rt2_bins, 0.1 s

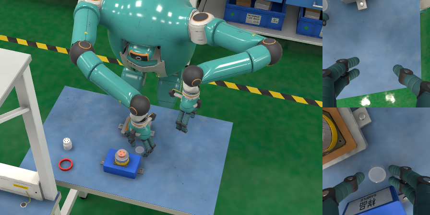R 551 109 825, 0 0 -100, 39 92 0, 42, tips 0 -30 145, 12 29 146, -12 29 146. L 447 265 910, 0 1 -100, -96 27 0, 60, tips 0 39 146, 12 -38 147, -12 -38 147. Base. Camera 1608 408 2263, -66 -14 -74, -25 97 4

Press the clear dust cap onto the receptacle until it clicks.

0 128 128 127 128 128 128 203 128 133 128 128 123 128 128 123 128 128 128 128 128 128 128 133 128 128 128 128 128 128 128 128 128 128 128 128
